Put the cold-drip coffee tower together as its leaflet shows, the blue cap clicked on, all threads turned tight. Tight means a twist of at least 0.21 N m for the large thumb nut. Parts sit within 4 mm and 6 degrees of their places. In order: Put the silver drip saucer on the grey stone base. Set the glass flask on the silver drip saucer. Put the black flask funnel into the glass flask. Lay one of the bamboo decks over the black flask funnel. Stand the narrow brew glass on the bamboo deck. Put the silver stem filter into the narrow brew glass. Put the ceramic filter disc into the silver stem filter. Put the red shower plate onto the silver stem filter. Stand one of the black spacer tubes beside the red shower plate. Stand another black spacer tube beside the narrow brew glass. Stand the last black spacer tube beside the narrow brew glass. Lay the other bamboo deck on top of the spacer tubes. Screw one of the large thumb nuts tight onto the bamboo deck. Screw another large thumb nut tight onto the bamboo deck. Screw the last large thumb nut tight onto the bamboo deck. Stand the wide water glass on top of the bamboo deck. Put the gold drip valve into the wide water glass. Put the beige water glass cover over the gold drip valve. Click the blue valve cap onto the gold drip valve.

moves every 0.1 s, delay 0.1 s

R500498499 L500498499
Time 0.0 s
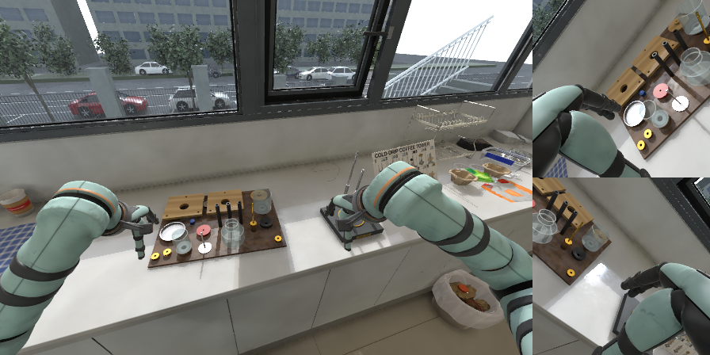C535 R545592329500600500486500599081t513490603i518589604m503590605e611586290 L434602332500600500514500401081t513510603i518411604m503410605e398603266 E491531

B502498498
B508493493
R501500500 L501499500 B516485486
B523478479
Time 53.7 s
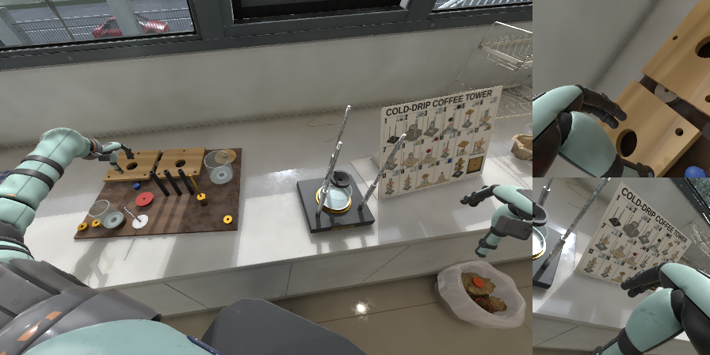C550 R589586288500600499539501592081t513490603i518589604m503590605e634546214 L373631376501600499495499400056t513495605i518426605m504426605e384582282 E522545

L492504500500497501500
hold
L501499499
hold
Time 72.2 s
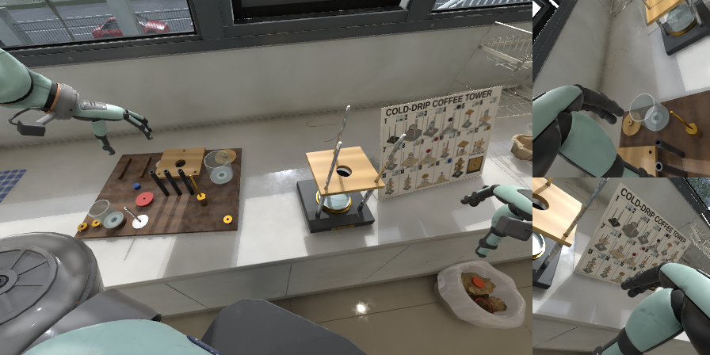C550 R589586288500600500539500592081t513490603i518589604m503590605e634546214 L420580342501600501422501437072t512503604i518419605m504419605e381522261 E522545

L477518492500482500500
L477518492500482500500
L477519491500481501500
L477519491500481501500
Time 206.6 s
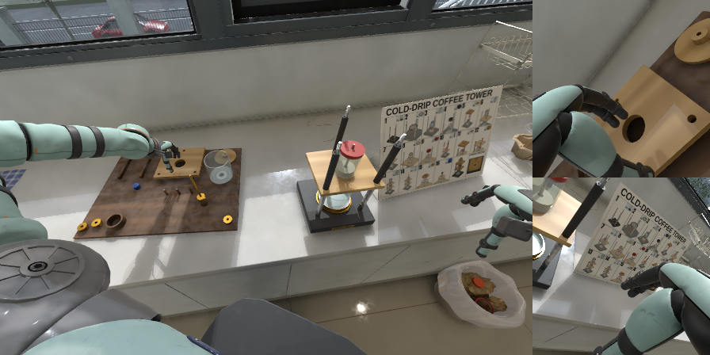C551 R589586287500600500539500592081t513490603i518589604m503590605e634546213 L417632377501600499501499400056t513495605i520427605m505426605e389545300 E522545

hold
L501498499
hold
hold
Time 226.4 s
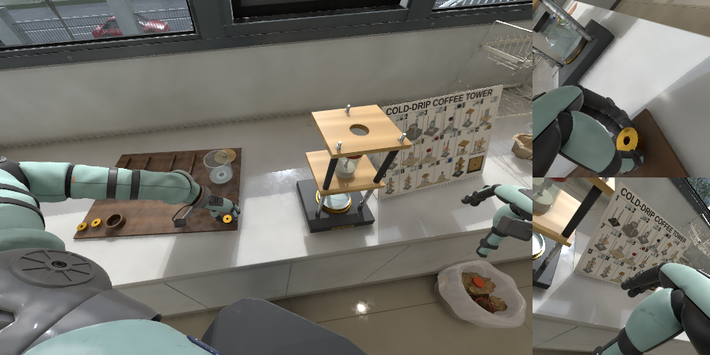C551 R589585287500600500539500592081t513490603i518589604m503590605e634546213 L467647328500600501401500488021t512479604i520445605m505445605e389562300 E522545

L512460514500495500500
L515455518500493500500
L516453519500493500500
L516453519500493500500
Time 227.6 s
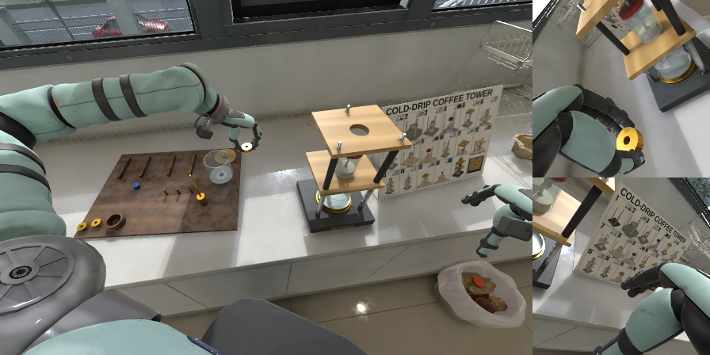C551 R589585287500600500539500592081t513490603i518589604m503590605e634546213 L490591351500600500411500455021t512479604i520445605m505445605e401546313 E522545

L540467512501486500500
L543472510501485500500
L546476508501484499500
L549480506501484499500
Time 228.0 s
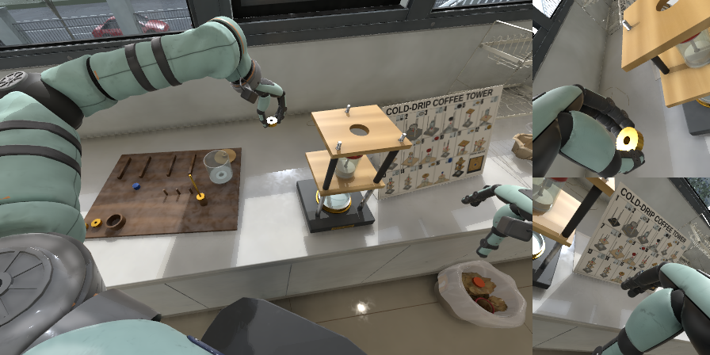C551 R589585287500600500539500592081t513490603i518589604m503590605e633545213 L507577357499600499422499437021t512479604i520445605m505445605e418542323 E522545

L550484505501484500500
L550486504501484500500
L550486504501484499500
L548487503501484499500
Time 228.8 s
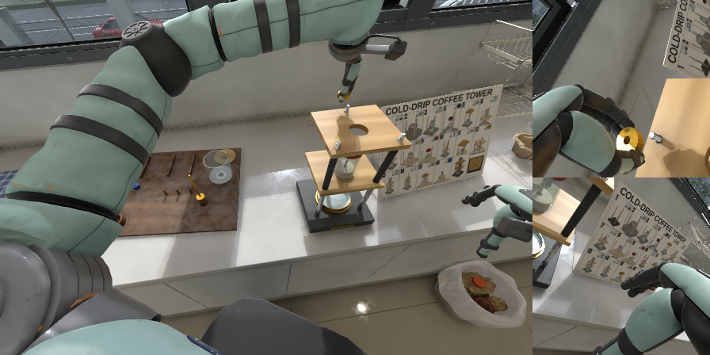C551 R588586287500600500539500592081t513490603i518589604m503590605e633545213 L548565361499600499458499409021t512479604i520445605m505445605e465531327 E522545

L500499500
hold
hold
hold
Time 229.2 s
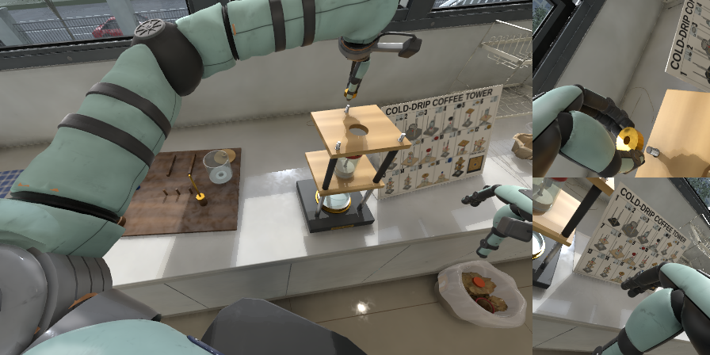C551 R588585287500600500539500592081t513490603i518589604m503590605e633545213 L551564361500600500461500408021t512479604i520445605m505445605e468531326 E522545

hold
hold
L498499499t503485496
hold
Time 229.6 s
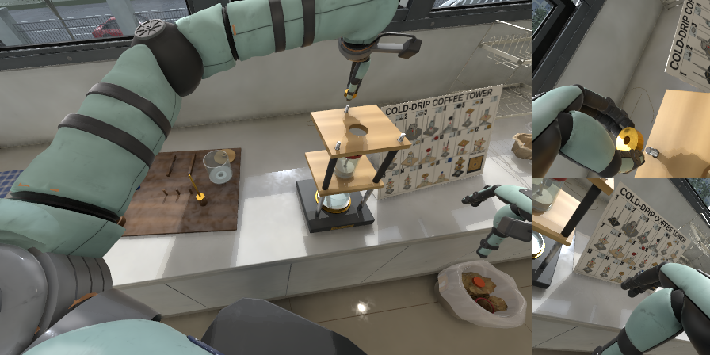C551 R588585287500600500539500592081t513490603i518589604m503590605e633545213 L551564361500600500461500408021t512479604i520445605m505445605e468531326 E522545

hold
hold
L498502498500500499500
L498506497
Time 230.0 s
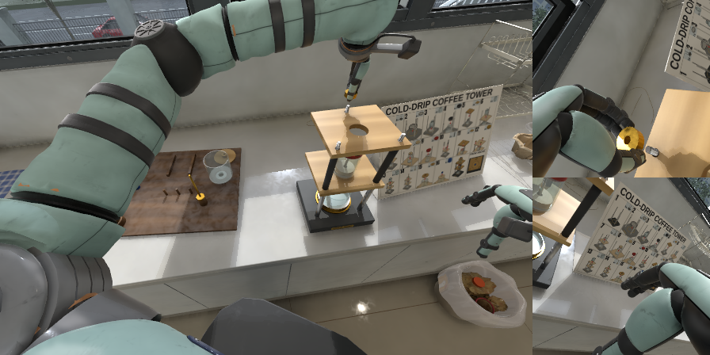C551 R588585287500600500539500592081t513490603i518589604m503590605e633545213 L551565361500600500461500408021t514479604i520445605m505445605e468531326 E522545

L498508497500500499500
L498507498501500498500
L498505499
L498504498t500485496m499506498
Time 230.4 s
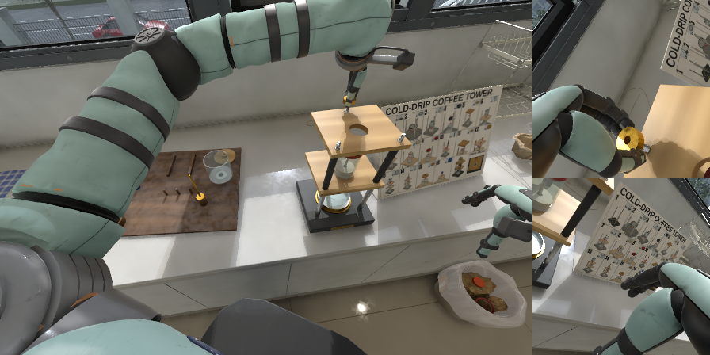C551 R588585287500600500539500592081t513490603i518589604m503590605e633545213 L551568360503600501461502408021t514479604i520445605m505445605e466533327 E522545

L498504499
L498505499
L498505500
L498505500
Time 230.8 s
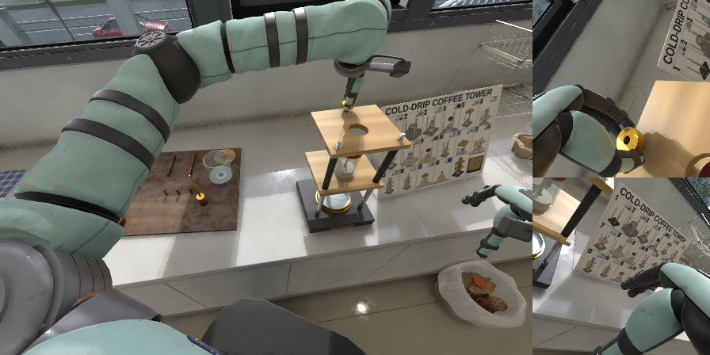C551 R588585287500600500539500592081t513490603i518589604m503590605e633545213 L551571360503600501461502408021t513479604i520445605m505445605e466534328 E522545

hold
L498500500
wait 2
L499500500499511501500
L499500499499524502500
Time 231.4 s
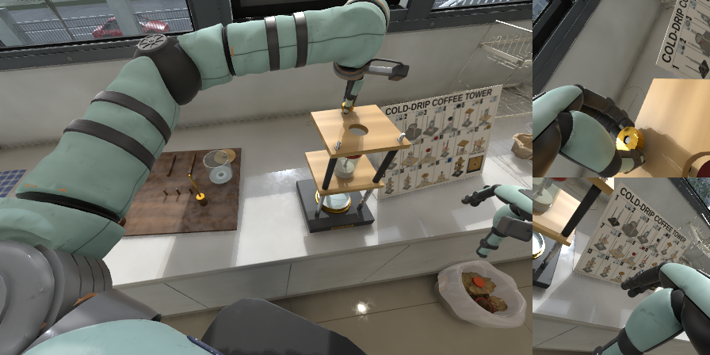C550 R588585287500600500539500592081t513490603i518589604m503590605e633546213 L551572360503600501461502408021t513479604i520445605m504445605e466535328 E522545

L498500499500538502500
L498500499500550500500
L498500499500554499500
L498500500500551499500
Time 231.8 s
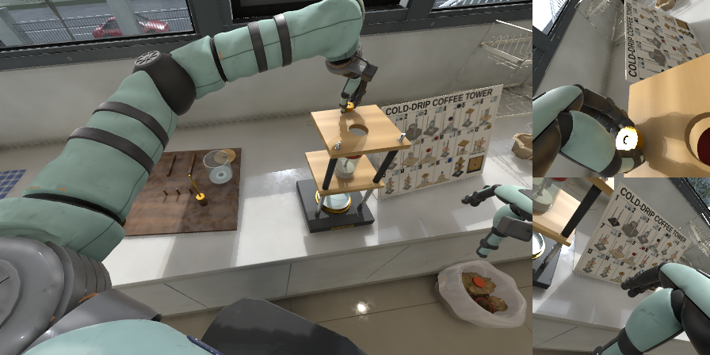C551 R588586287500600500539500592081t513490603i518589604m503590605e633545213 L551572360500600499419499442021t513478604i520445606m504445605e461542329 E522545

L498498500500532499500
L499496499500512499500
hold
Lt499486496i499509497
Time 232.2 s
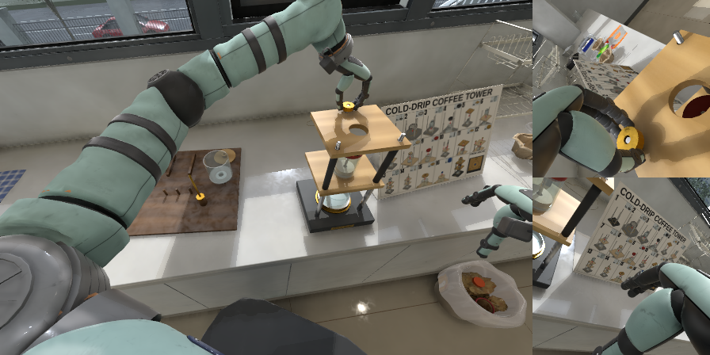C551 R588585287500600500539500592081t513490603i518589604m503590605e633545213 L551572360500600499401500487021t513478604i520444606m504445605e464547329 E522545

L498497499
hold
L499497501t499490497i499507498m501504498
L503499506500498500500t500496499i499502499m500502499
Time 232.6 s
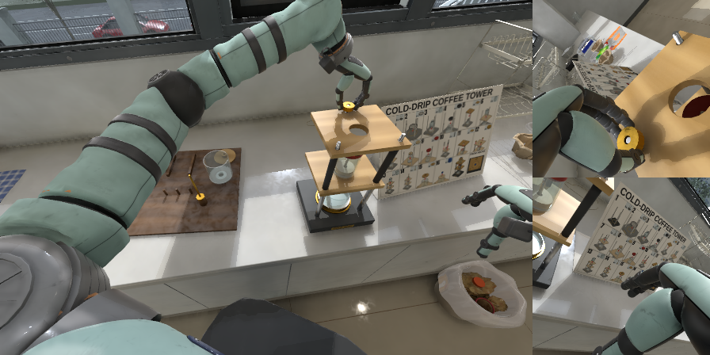C551 R588585287500600500539500592081t513490603i518589604m503590605e633545213 L551572360500600499401500488021t513478604i521445605m504445605e463547329 E522545

L508500511501496500500t501500500i500499500m500499500
L511501512501496500500t500499500i500497501m499497501
L513501508500496500500t500498500i500496501m500496501
L513500502500495500500t501498499i500496500m500496500
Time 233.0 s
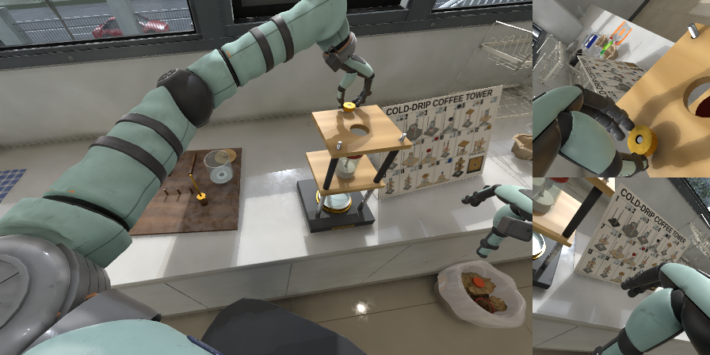C551 R589585287500600500539500592081t513490603i518589604m503590605e634546213 L554572364500600500401500483027t513484605i521445605m505445605e470547328 E522545

L512498497501495500500t502501499i500493499m500493500
L509497495501496499500t503505499i500492499m500492500
L507497493500496499500i500494500
L505498491500495500500t506504500m501496500
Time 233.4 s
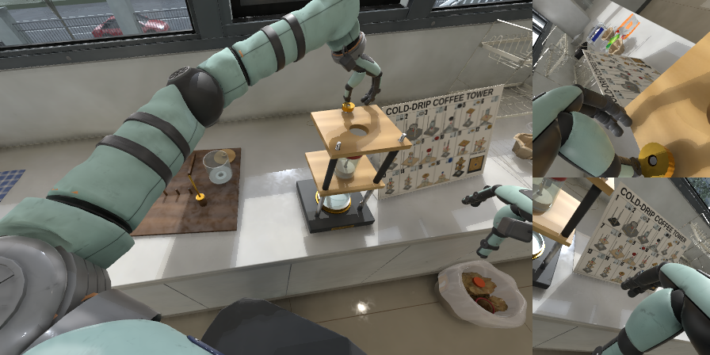C551 R588585287500600500539500592081t513490603i518589604m503590605e633545212 L558573364500600500403500477035t509486604i521438605m504438605e473546326 E522545

L503498488500495500500t509503501
L500498487500495500500t512503501i499500500
L497499487500495500500t515504502
L494500488500495499500t517505502e489498503
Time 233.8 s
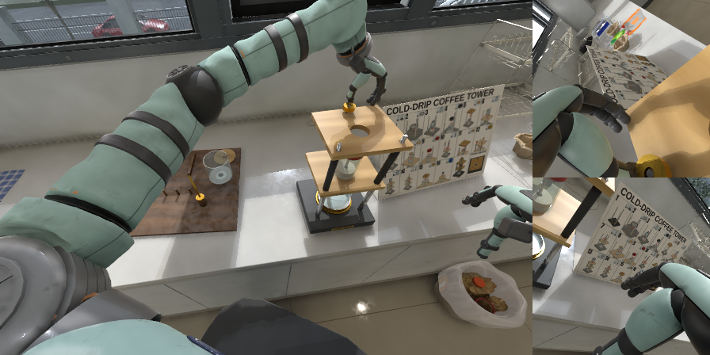C551 R588585287500600500539500592081t513490603i518589604m503590605e633545212 L560572362500600500404500472039t504486603i521435605m505435605e472545326 E522545

L491501489500495499500t518508502
L489503492500495500500t520511502
L488504495500495500500t521515502
L489504497500494499500t523517501
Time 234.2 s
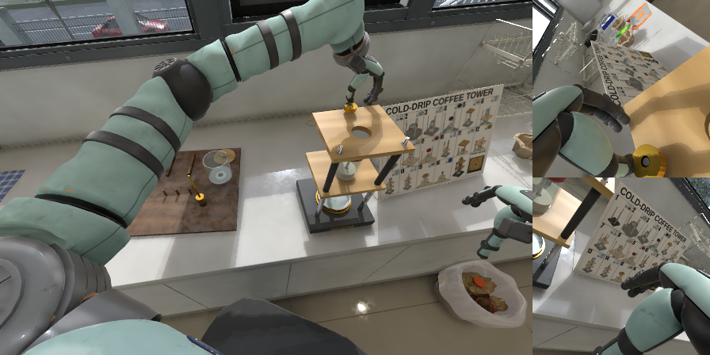C551 R588586286499600500539500592081t513490603i518589604m503590605e633545212 L557571360499600500406499465031t505478603i520435605m505434605e467543327 E522545

L492502500500494499500t521512500
L497499504500495499500t516502499
L499499508500495500500t494495500
L502500509500495500500t489492500
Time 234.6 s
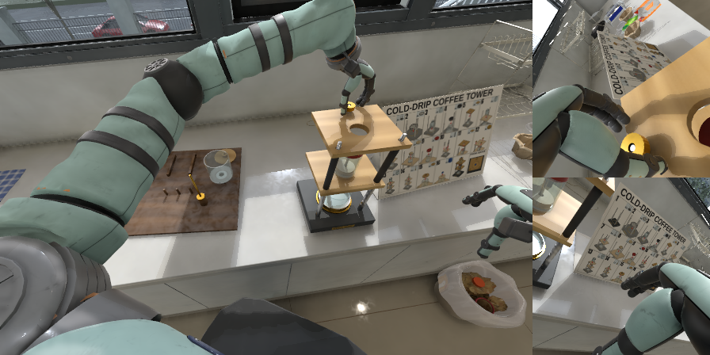C551 R589585287500600500539500592081t513490603i518589604m503590605e633545213 L554572362500600500409500458049t528496604i520435605m505434605e464543329 E522545

L503500509500496500500t488493500
L505499508500496500500t491490500
L508499506500495499500t492485500
L511499502500495499500t493483500
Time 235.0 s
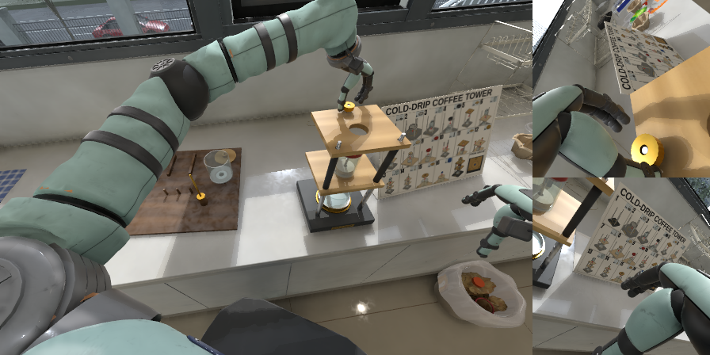C550 R589585287500600500539500592081t513490603i518589604m503590605e633545214 L555573365500600500412500453052t519499604i520435605m505434605e468543329 E522545

L511499498500496500500t498481499
L510498493501496500500t502484499
L506497491501495500500t505490499
L501498489500495500500t507496500
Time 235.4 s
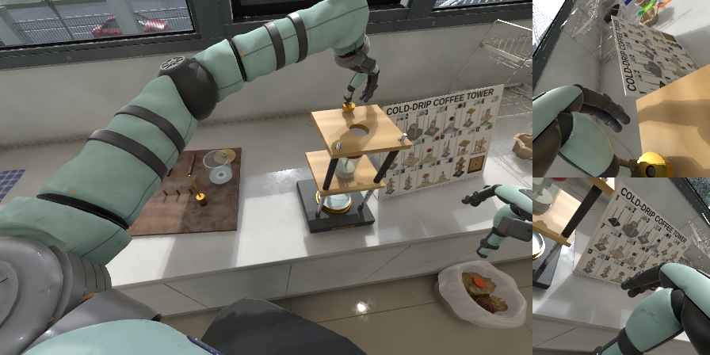C551 R588585287500600500539500592081t513490603i518589604m503590605e633545212 L559573366500600499415500447034t506481603i520435605m505434605e471542327 E522545

L497499489500496499500t507502501
L493499491500496499500t507507502
L490500492500496500500t505511503
L488500494500495500500t503516503
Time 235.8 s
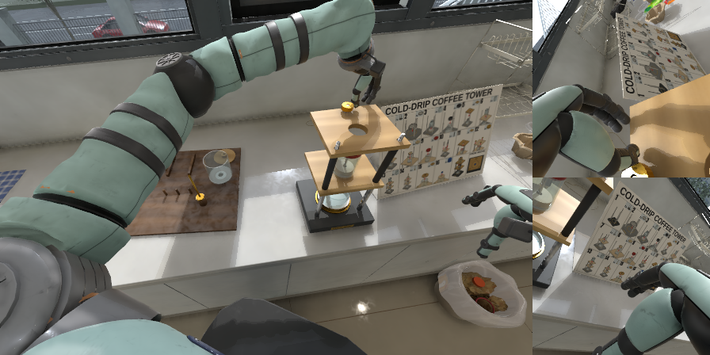C551 R588585287499600500539500592081t513490603i518589604m503590605e633545213 L559572362501600500419500441025t513472602i520435605m505434605e469541327 E522545

L486500497500495500500t499519503
L485500501500496500500t495520502
L487500504500496500500t493516500
L490500508500496500500t492510499
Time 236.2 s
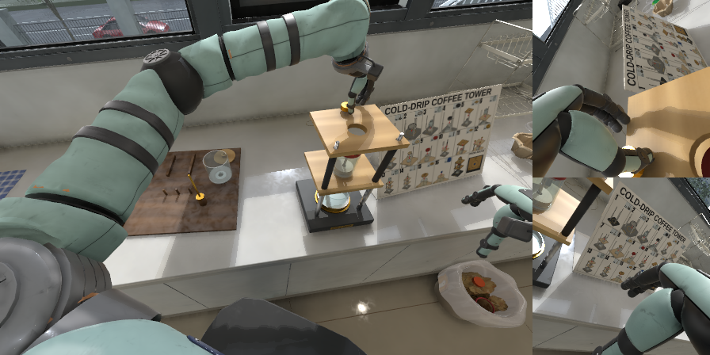C550 R588585287499600500539500592081t513490603i518589604m503590605e632545214 L555573361501600500423500436039t521486605i520435605m505434605e464540329 E522545

L494500509500496500500t492504499
L498499508500496500500t497496500
L501498507500496500500t499493500
L504498507500496500500t501492500
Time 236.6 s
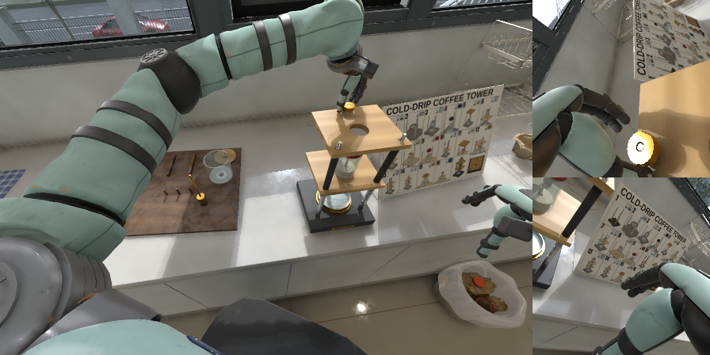C551 R589585287500600500539500592081t513490603i518589604m503590605e633545213 L553573365501600500428500431048t511495604i520435605m505434605e465540328 E522545

L506498506500496500500t502490500
L508498504500496500500t504489500
L509498501501495500500t506489500
L509498496501495500500t507491500
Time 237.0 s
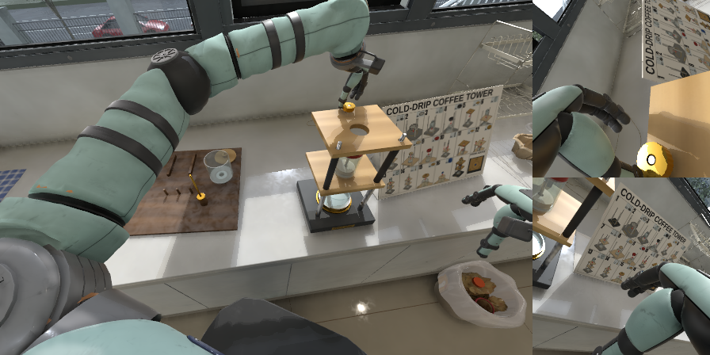C551 R589585287500600500539500592081t513490603i518589604m503590605e634545213 L555573368500600499432500427044t508491604i520435605m505434605e470540327 E522545

L507498493500495500500t509493500
L505499490500496500500t510497501
L501499488500496500500t508501501
L497499488500495500500t506505501
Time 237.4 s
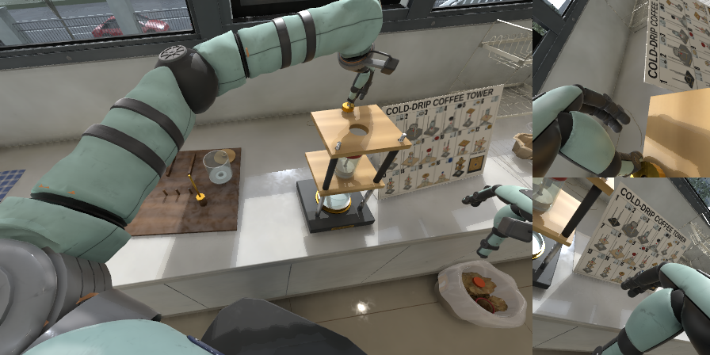C551 R588585287500600500539500592081t513490603i518589604m503590605e633545212 L558573367500600499437500422031t512478603i520435605m505434605e472538326 E522545

L493499490501495500500t503509501
L490499492500496500500t500511501
L488499494500496500500t497512501
L487499498500496500500t495511501
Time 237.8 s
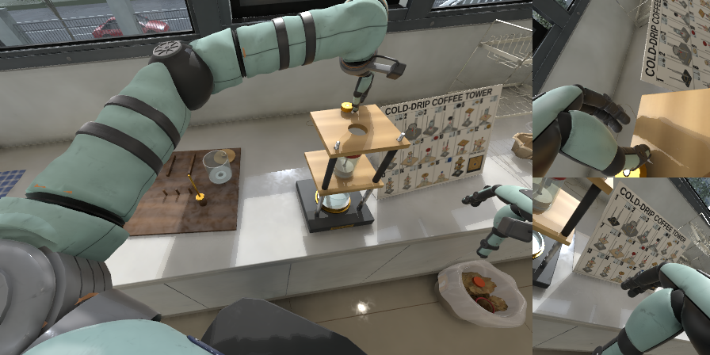C551 R588585287499600500539500592081t513490603i518589604m503590605e633545213 L556573363500600500443500418033t521480604i520435605m505434605e469537327 E522545

L488499501500496500500t494509500
L489499504500496500500t493505500
L491499507500496500500t492501500
L494499509500496500500t492497500
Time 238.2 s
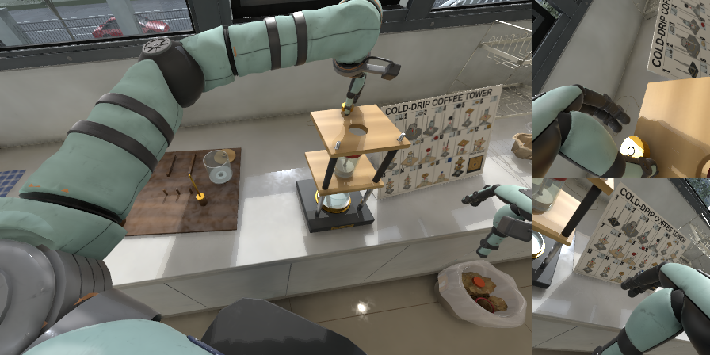C551 R588585287500600500539500592081t513490603i518589604m503590605e633545213 L552573363500600500448500414047t517494605i520435605m505434605e467536328 E522545

L498499509500496500500t494495499
L501499508500496500500t496493499
L504499507500495500500t500492499
L506498506500495500500t502492500
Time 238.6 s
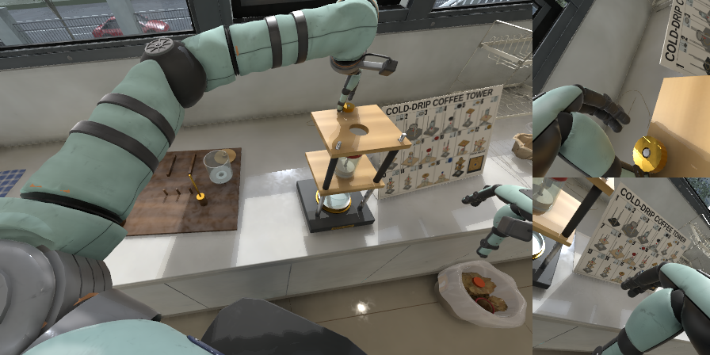C551 R589585287500600500539500592081t513490603i518589604m503590605e633545213 L552573367500600500454500411046t508493604i520435605m505434605e468536327 E522545

L507498503500496500500t505492500
L508498499501496500500t508493501
L508499495501496500500t509495501
L507499492500495499500t510498501
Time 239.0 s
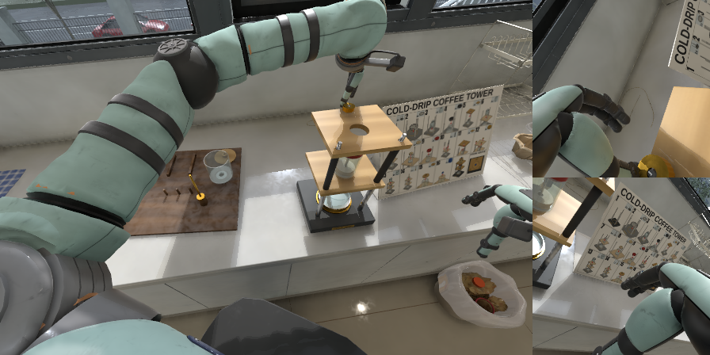C551 R589585287500600500539500592081t513490603i518589604m503590605e633545213 L554573369500600499460499408038t505485603i520435605m505434605e474536326 E522545

L504499489500495499500t510502501
L501500487501496500500t510507502
L497500487501496500500t507512502
L493500488500495500500t503515502
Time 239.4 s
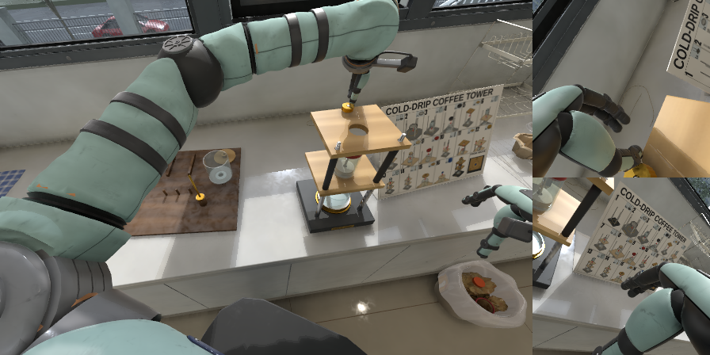C551 R588585287500600500539500592081t513490603i518589604m503590605e633545212 L556573367501600500466500406027t516474603i520435605m505434605e474535324 E522545

L490500490500496500500t498516501
L488499494500496500500t496513500
L489498498500496500500t495509500
L493499499t494504500
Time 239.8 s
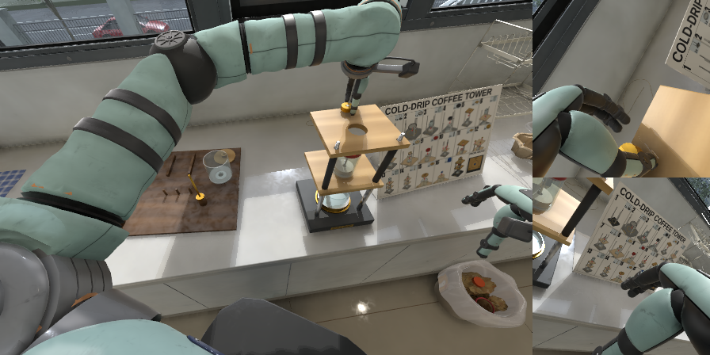C551 R588585287500600500539500592081t513490603i518589604m503590605e633545213 L553573363501600500473500404043t520490605i520435605m505434605e472534326 E522545

L497499499t494500500
Lt495495500
Lt497493500
Lt498493500
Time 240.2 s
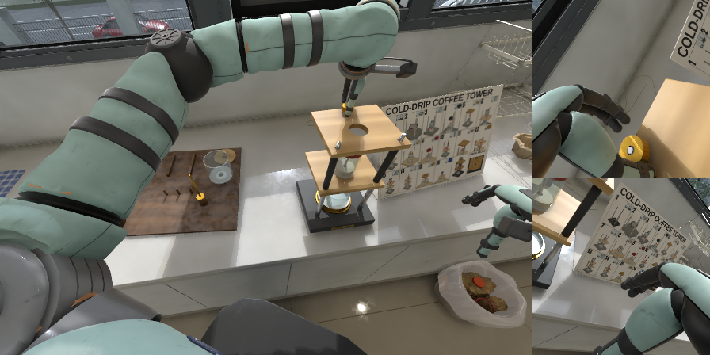C551 R589585287500600500539500592081t513490603i518589604m503590605e633545213 L552573363500600500474500403047t514494605i520435605m505434605e471533326 E522545

Lt499492500
L496498502t499492499
L494498504t499492499
L493498507t499491499
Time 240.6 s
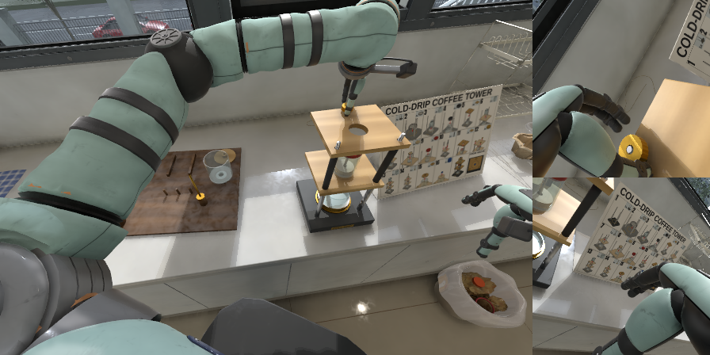C550 R588585287500600500539500592081t513490603i518589604m503590605e633545213 L551573363500600500474500403045t513492605i520435605m505434605e471533326 E522545

L494498510t499489499
L497498511t500487499
L501498511t502486499
L505499509t504487499
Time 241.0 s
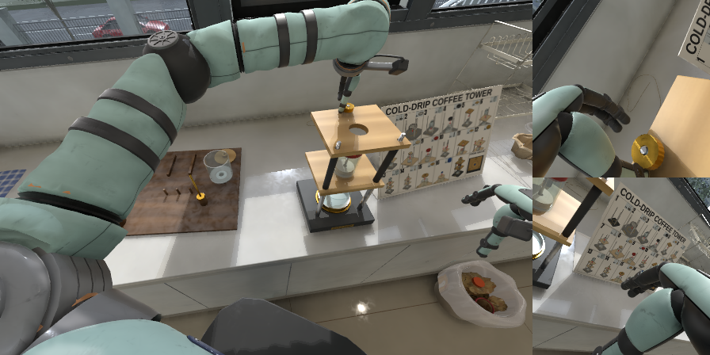C550 R589585287500600500539500592081t513490603i518589604m503590605e633546214 L550573367500600500474500403044t508491604i520435605m505434605e471534327 E522545

L508499505t506491500
L509498502t506495500
L509498498t506500501
L507498495t505503501
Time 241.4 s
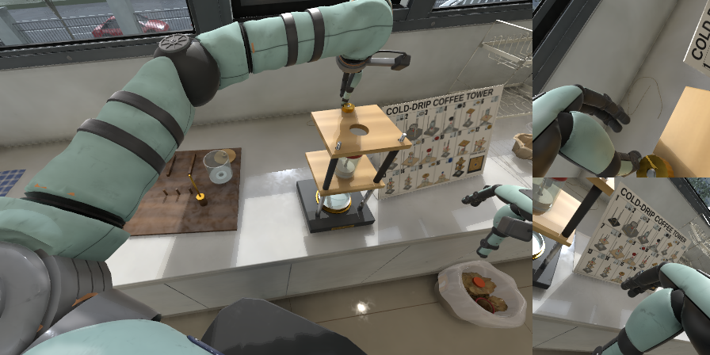C551 R589585287500600500539500592081t513490603i518589604m503590605e633545213 L553573370500600499474499403031t511478603i520435605m505434605e474535325 E522545

L505499492t503506501
L502499490t502508501
L499499488t500511501
L496499488t498513501
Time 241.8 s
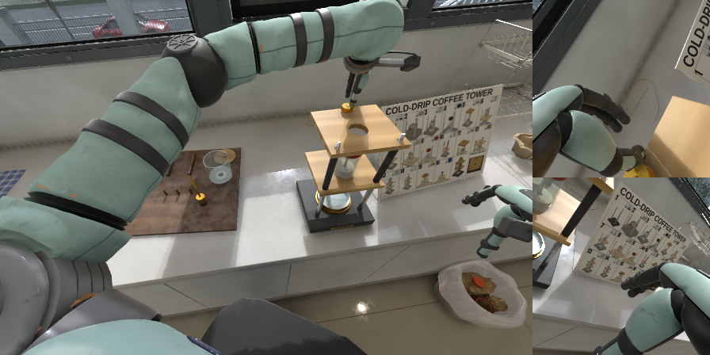C551 R588585287500600500539500592081t513490603i518589604m503590605e633545213 L555573367500600500474500403029t517476603i520435605m505434605e476535324 E522545

L492500489t496516501
L489500491t493515501
L488499495t492512500e493497502
L488499500t491507500
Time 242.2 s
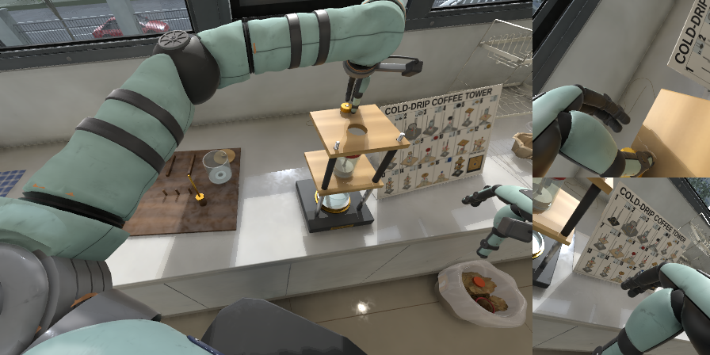C551 R588585287499600500539500592081t513490603i518589604m503590605e632545213 L554573363500600500474500403041t519488604i520435605m505434605e473534325 E522545

L489499504t493502500
L492499506t496499500
L496499507t501494500
L498499508t503493500
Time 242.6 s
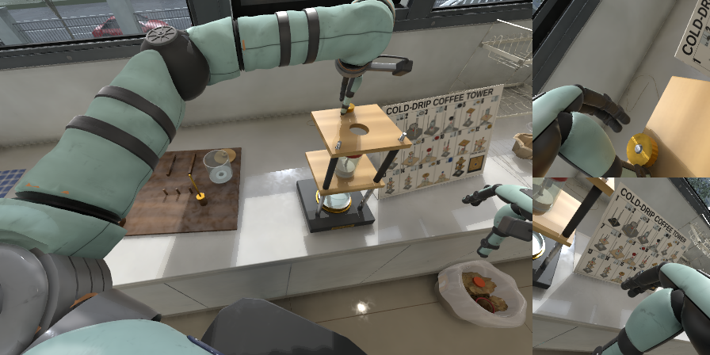C551 R589585287500600500539500592081t513490603i518589604m503590605e633545213 L550573365501600500474500403048t510495604i520435605m505434605e470533326 E522545

L501499508t504491500
L504498508t505489500
L507499507t507488500
L510499504t509488500
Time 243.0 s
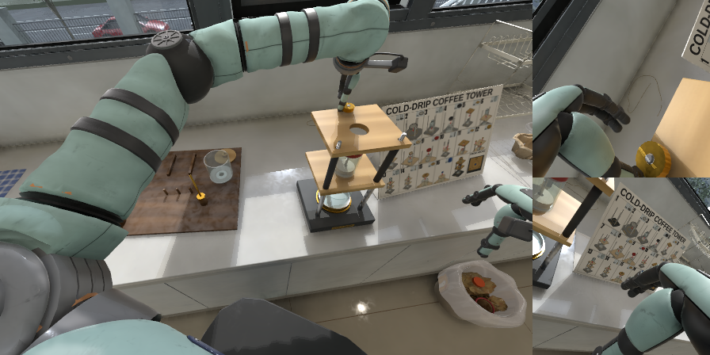C551 R589585287500600500539500592081t513490603i518589604m503590605e634545213 L551573369500600500474500403046t507493604i520435605m505434605e472534326 E522545

L511499499t509492500
L510498494t510495500
L507498490t507500500
L503498488t504504501
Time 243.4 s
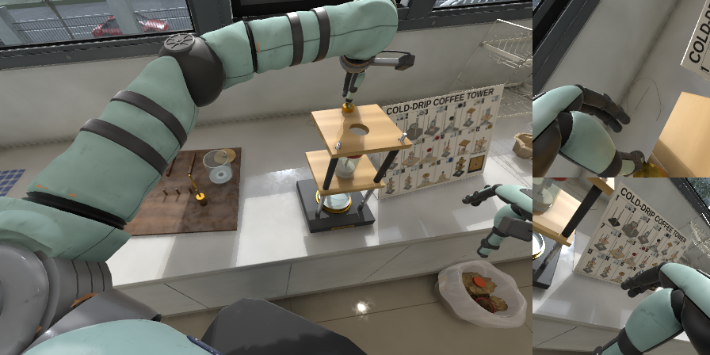C551 R588585287500600500539500592081t513490603i518589604m503590605e633545212 L554573369500600499474500403032t514478604i520435605m505434605e476534324 E522545

L500499487t502508501
L496499488t500510501
L493499490t497512501
L490499492t495513501
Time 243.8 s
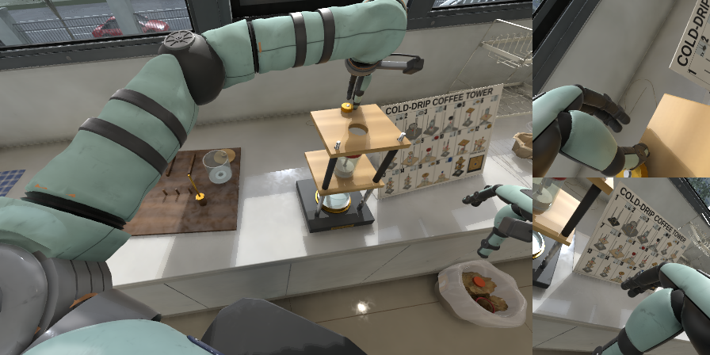C551 R588585287499600500539500592081t513490603i518589604m503590605e633545213 L555573365500600500474500403031t521478603i520435605m505434605e475534324 E522545

L488499495t493511501
L488499499t492508500
L489499503t491504500
L491499506t492499500
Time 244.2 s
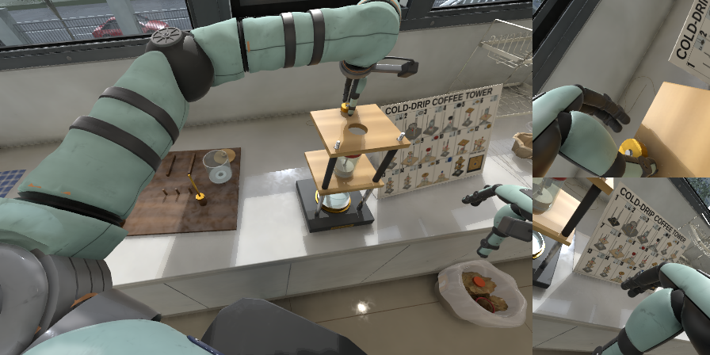C551 R588585287500600500539500592081t513490603i518589604m503590605e633545213 L552573363501600500474500403046t517493605i520435605m505434605e471533326 E522545

L494499508t494496500
L498499509t496494500
L501499509t499493500
L504499507t502492500
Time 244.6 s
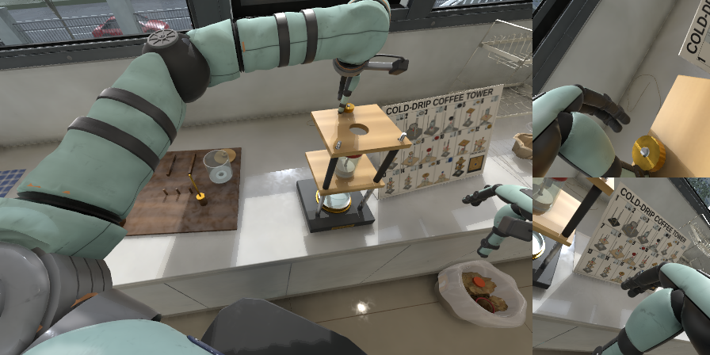C551 R589585287500600500539500592081t513490603i518589604m503590605e633545213 L550573367500600500474500403047t508494604i520435605m505434605e470534326 E522545

L506499506t505491500
L508498503t507491500
L510499499t509492500
L510499495t510496501
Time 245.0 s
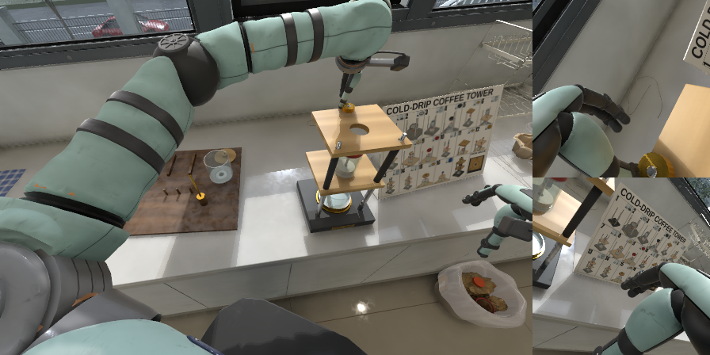C551 R589585287500600500539500592081t513490603i518589604m503590605e634545213 L552573370500600499474500403039t505486604i520435605m505434605e474535325 E522545

L508499490t510500501
L505499488t509504501
L501499487t507509501
L496500487t504512502
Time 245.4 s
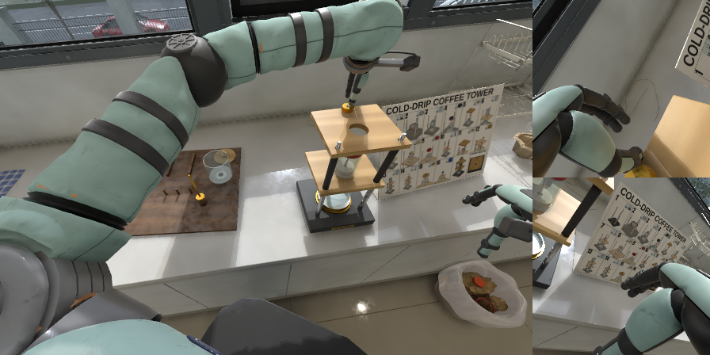C551 R588585287500600500539500592081t513490603i518589604m503590605e633545212 L555573367500600500474500403029t515476603i520435605m505434605e476534324 E522545

L492500488t500513502
L490499492t497513501
L489500496t495511500
L488500499t494508500
